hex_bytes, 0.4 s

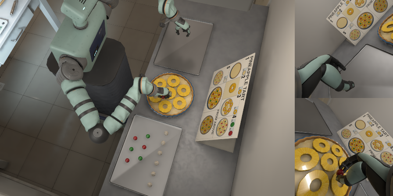R -31 1212 515, -1 100 0, 100 1 3, 15, tips 12 26 104, 20 54 105, 6 53 105. L 89 1159 864, -1 100 0, -95 -1 32, 24, tips 13 -14 105, 13 -65 106, 5 -37 62. Base. Camera 1293, -9 92 39, 100 9 0

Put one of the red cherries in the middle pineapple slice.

9C39958B87FE7F6902FE58008008008008008008008008007F7800802800800800B47800800800800800800800800800800800800
